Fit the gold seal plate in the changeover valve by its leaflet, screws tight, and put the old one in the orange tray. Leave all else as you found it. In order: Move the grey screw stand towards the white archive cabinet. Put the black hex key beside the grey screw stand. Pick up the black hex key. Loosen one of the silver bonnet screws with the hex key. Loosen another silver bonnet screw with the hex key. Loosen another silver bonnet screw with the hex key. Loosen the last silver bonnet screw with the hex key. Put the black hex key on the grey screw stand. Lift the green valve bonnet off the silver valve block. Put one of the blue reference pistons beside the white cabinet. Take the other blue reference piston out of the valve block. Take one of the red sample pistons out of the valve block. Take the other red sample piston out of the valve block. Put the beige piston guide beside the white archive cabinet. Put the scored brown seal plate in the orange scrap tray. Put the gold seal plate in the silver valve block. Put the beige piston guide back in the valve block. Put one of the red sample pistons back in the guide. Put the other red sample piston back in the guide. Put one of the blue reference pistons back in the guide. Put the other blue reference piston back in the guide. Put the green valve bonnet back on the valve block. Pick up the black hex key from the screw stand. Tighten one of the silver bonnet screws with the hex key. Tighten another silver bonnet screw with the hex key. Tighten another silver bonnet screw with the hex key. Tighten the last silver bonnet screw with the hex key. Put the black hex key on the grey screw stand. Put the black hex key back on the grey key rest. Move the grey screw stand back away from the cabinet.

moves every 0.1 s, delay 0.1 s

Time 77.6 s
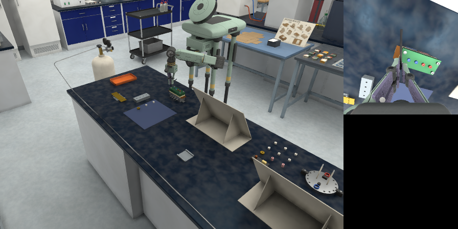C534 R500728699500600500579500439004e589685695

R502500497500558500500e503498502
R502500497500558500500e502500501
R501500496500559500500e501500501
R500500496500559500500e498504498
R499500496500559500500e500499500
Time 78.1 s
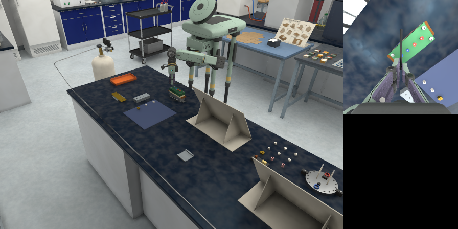C534 R501728698500600500485500401004e590685696

R498500497500558500500e499500499
R498500497500558500500e498500499
R496500498500559500500e497498499
R496500498500559500500e497500498
R496500499500558500500e497498499
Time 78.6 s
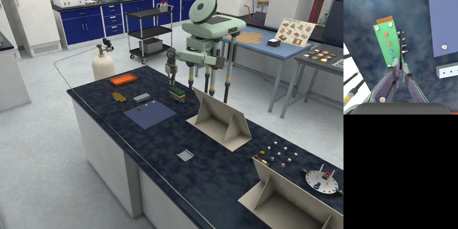C534 R500729696500600500406500466004e589686695

R497500500500557500500e497501498
R497499501500558500500e497498499
R496500502500559500500e496503497
R497500502500556500500e497499499
R498500502500545500500
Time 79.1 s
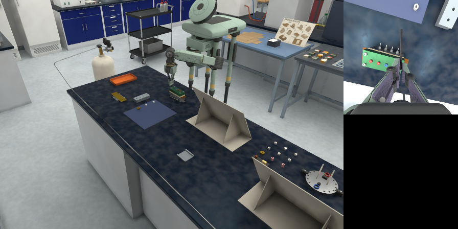C534 R498729696500600500425500566004e587686694

R499500501500529500500e498505497
R499504501500515500500
R500506500500505500500
R500505500
hold
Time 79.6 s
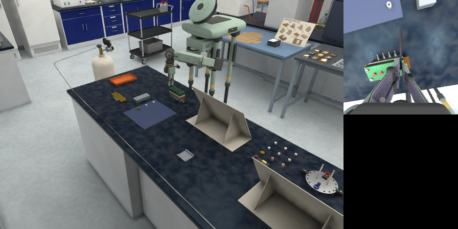C534 R498730697500600500454500589004e586688693

R500500500500500500500
hold
R500500500500498500500
R500500499500487500500
R501500498500472500500
R502500498500457500500e507480510
R503500498500446500500
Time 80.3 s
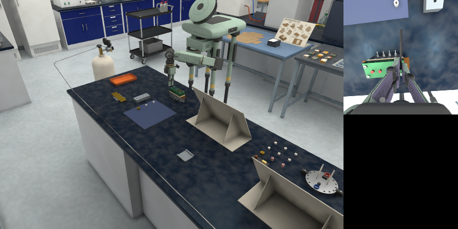C534 R498730696500600500432500573004e587684695

R504500499499440500500
R504500499499438500500e505486509
R504500500500440500500e504501502
R504500501501440500500e502500502
R503500502500440500500e502499502
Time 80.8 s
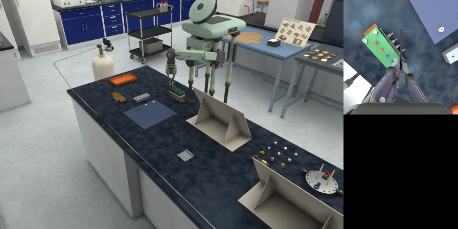C534 R500730696500600500401500483004e590678699

R502499503500439500500e502497503
R502499503500440500500e502498502
R501500504501439500500e501501500
R500500504500438500500e501496502
R499500504500440500500e500497501
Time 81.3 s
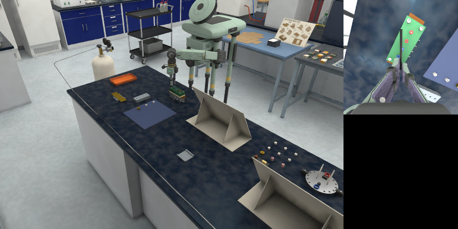C534 R501730697500600500472500404004e591677700

R498500504500440500500e498502498
R497500503500439501500e499502499
R497500503500438501500e499500500
R496500502500438501500e498502498
R495499501500439500500e498501497
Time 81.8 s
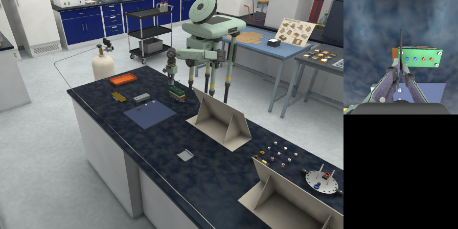C534 R501730699501600500574500432004e591676700

R495499500500438500500e496503496
R495500499499438500500e496504496
R496500498499439501500e497506496
R496499497499440501500e497499499
R497499497500440500500e498499499
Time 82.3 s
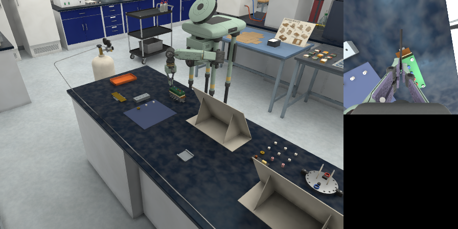C534 R499730700500600500593500536004e588677699

R498500497500453500500
R499499498499470500500e500493503
R499497499499487500500
R500495500500502500500
R501495501500526500500
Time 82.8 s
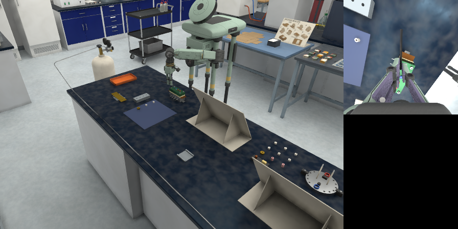C534 R498729699500600500547500588004e588675699

R502498502500546500500
R503500502500557500500e499521491
R503501502500558500500
R504500502500559500500e500517494
R503500501500558500500e501508498
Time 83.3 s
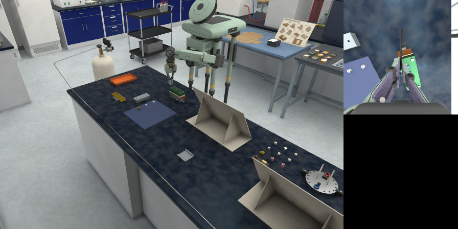C534 R499728699500600500595500530004e588684695

R504500499500557500500e504498503
R504500499500559500500e504500502
R503500498500558500500e503501501
R502500497500557500500e504496503
R502500496500559500500e502500501
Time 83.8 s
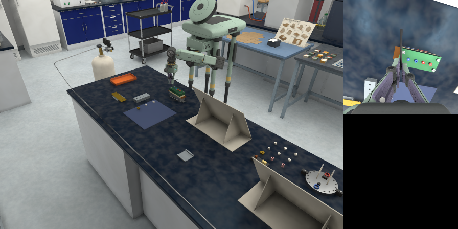C534 R501728699500600500573500431004e589686695

R502500497500558500500e502502500
R501500497500557500500e501501500
R500500496500558500500e500500500
R499500496500558500500e500497501
R498500496500559500500e498500499
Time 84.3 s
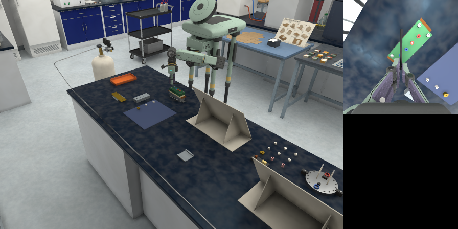C534 R501728697500600500475500403004e590686696

R497500497500559500500e498499499
R497500498500558500500e499497500
R497500499500558500500e497501498
R496500499500558500500e496502497
R496500500500558500500e496503497
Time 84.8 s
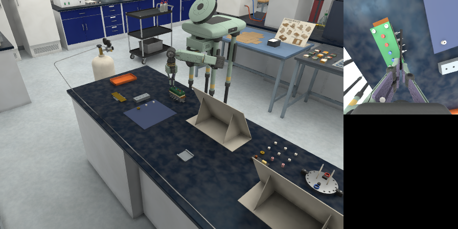C534 R500728696500600500403500476004e588685695

R496500501500559500500e497498499
R497500502500558500500e497500498
R497499502500557500500e498496500
R498500502500545500500
R499501501500530500500e498504498
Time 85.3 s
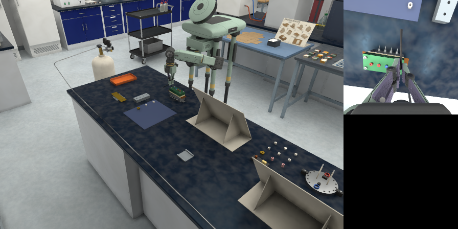C534 R498728696500600500432500573004e586685694

R499503501500515500500
R500506500500505500500
hold
hold
R500500500500500500500
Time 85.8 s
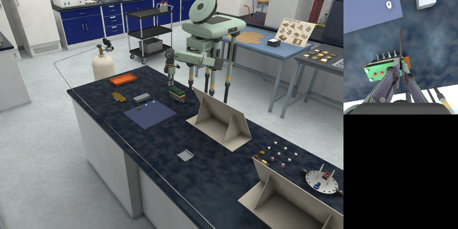C534 R498730697500600500454500589004e586687694

hold
R500500500500498500500
R500500499500486500500
R501500498500472500500
R502500498500457500500
R503500498500445500500
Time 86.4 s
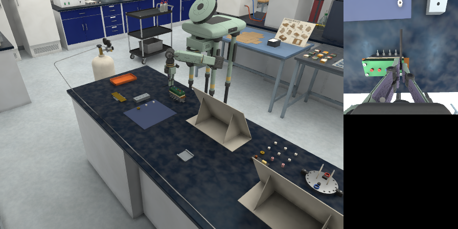C534 R498730696500600500432500573004e587685694

R504500499499440500500e506479512
R504500499499439500500e505486509
R504500500500439500500e504496504
R503500501500439500500e503496504
R503500502500440500500e503499502
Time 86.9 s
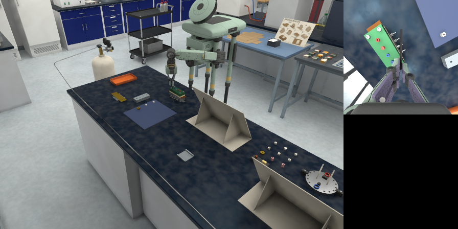C534 R500730696500600500404500473004e590677699

R503500503500438500500e502503500
R502500503500439500500e502498502
R501500504500439500500e501498502
R500500504500438500500e501499501
R499500504500438501500e501498501
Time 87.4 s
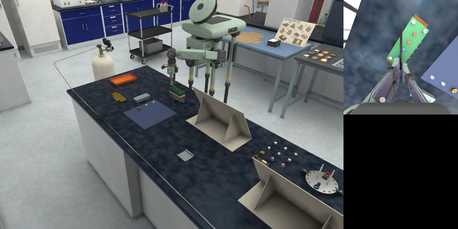C534 R501730698501600499483499401004e591676700

R498500503500440501500e500499500
R497499503500439501500e499498500
R496499502500440501500e498500499
R496500502500438501500e497503497
R495500501500438501500e496507495
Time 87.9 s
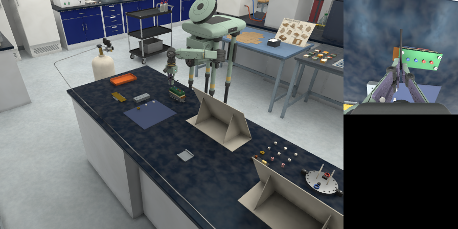C534 R500730700501600500581499441004e590675700

R495500500500439500500e496502497
R495500499500440500500e496502497
R496500498499439500500e497504496
R496500497499440501500e498502498
R497500497499440500500e498498500
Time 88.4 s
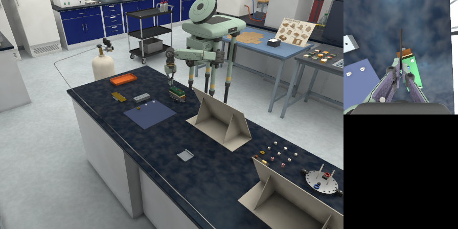C534 R498730700501600500589499546004e588677698

R498500497499453500500
R499499498499471500500
R499497499500487500500
R500494499500502500500
R501495501500526500500
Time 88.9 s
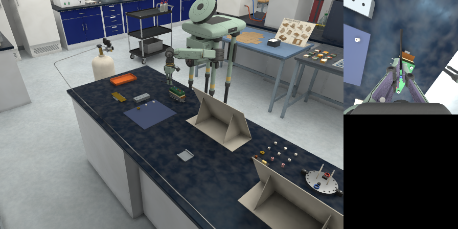C534 R498729699501600500547499588004e588673700

R502499503500546500500e500526487
R502501503500557500500e500525488
R503500502500558500500
R504500501500559500500e501515495
R504500500500558500500e502509498
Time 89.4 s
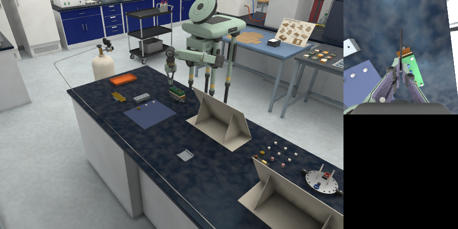C534 R499728700500600500598500520004e587683696

R504500499500559500500e503502501
R503500499500558500500e503499502
R503500498500558500500e503499502
R503500498500557500500e503499502
R502500497500558500500e503503500
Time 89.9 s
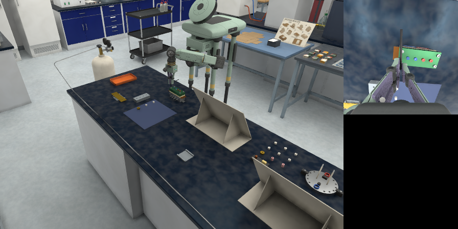C534 R501728699500600500565500424004e589685696

R502500497500559500500e501500501
R500500496500558500500e501499501
R500500496500558500500e500500500
R499500496500559500500e499499500
R498500497500559500500e498502498
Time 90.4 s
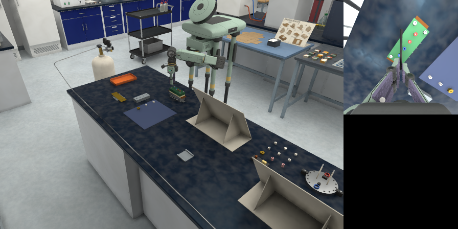C534 R501728697500600500464500407004e590685696

R498500497500558500500e498499499
R497500498500559500500e497500498
R497500498500559500500e497499499
R496500499500559500500e497498499
R496500500500557500500e496500498
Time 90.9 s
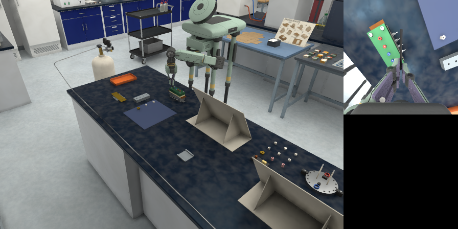C534 R500728696500600500401500487004e588686695

R496499501500557500500e497497499
R496500502500558500500e496503497
R497500502500557500500e497499499
R498500502500545500500e499498500
R499500501500530500500
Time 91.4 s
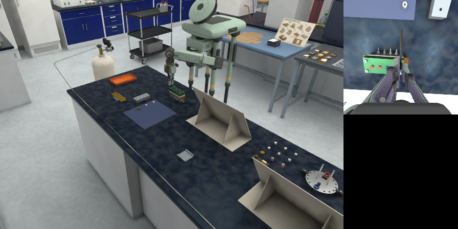C534 R498728696500600500438500578004e586685694

R500503501500515500500
R500506500500506500500
R500505500
hold
hold
